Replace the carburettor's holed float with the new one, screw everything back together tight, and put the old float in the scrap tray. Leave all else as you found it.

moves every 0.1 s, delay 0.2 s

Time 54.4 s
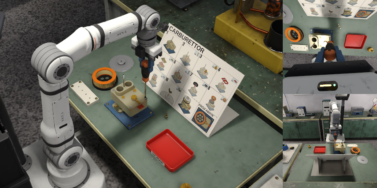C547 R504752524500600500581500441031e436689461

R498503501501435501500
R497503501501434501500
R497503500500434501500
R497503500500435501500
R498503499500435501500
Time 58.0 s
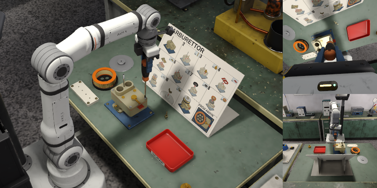C547 R504751523500600500533500405031e436689461

R499500498500563500500
R499500499500562500500
R498501499500558500500
R498503499500538500500
R499506500500513500500
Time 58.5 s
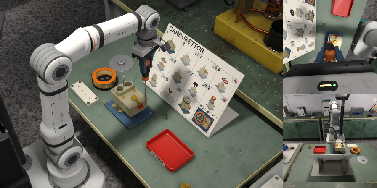C547 R504751523500600500432500426031e435689460

R501505501500480500500
R501503501500454500500
R502503501500440501500
R502503502500437501500
R502503502500436501500
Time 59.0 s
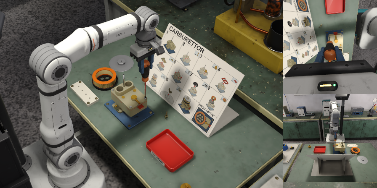C547 R504752522501600500429500430031e435689460

R501503502500436501500
R501503502501437501500
R500503502501437501500
R499503503500436500500
R499503503500436500500
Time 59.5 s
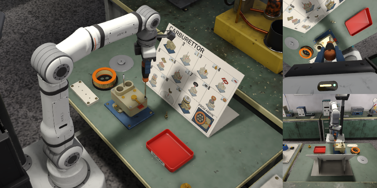C547 R504752523500600500528500404031e436689461

R499503502501437501500
R499503501501437501500
R498503501501437501500
R498503501500436500500
R498503501500436501500
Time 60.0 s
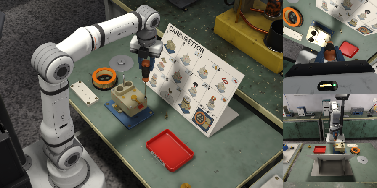C547 R504752524500600500598500479031e436689461

R498503500500436501500
R498503499501437501500
R498503499501437501500
R498503499500437501500
R499503499500436501500
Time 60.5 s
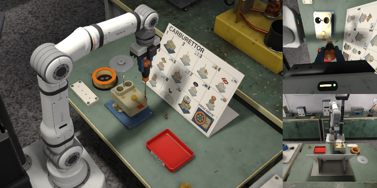C547 R503752524500600500564500577031e435689461

R499503498500436501500
R500503498500440501500
R500503499500461501500
R500503500500483501500
hold
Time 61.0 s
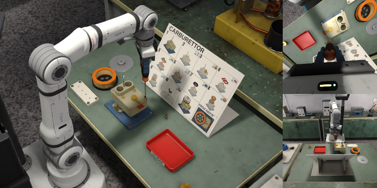C547 R502752523501600500464500593031e434689460

hold
R500499500
R500496500500503501500
R500496501500523500500
R500497502500546500500
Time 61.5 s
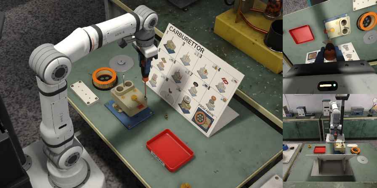C547 R503752523500600500451500587031e434689460

R500499502500559499500
R501500502500562500500
R501500501500562500500
R502500501499563500500
R502500501499563499500
